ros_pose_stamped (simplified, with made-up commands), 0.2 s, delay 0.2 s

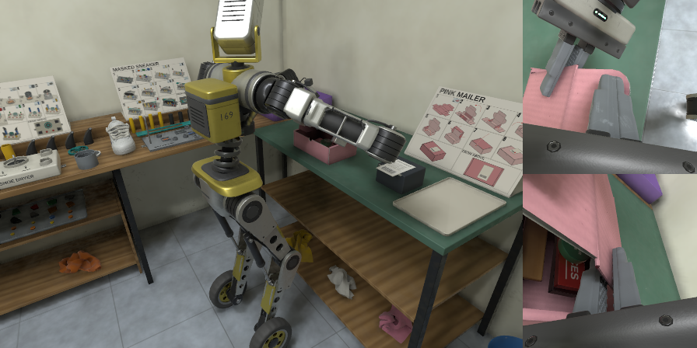R 441 -72 131, 47 83 -30, 58 -3 82, 8. L 352 -59 190, 21 -67 -72, -94 7 -34, 0. Base. Camera -533 -935 642, 49 72 -48, 81 -59 -6
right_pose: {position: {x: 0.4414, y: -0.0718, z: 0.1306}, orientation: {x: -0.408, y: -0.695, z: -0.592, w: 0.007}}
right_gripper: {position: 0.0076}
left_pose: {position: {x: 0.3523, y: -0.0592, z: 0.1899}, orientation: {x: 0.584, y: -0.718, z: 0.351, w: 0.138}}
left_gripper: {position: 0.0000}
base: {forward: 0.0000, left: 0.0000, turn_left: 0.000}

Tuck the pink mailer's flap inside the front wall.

right_pose: {position: {x: 0.4429, y: -0.0709, z: 0.1327}, orientation: {x: -0.413, y: -0.690, z: -0.594, w: 0.011}}
right_gripper: {position: 0.0000}
left_pose: {position: {x: 0.3643, y: -0.0602, z: 0.1466}, orientation: {x: 0.584, y: -0.719, z: 0.350, w: 0.139}}
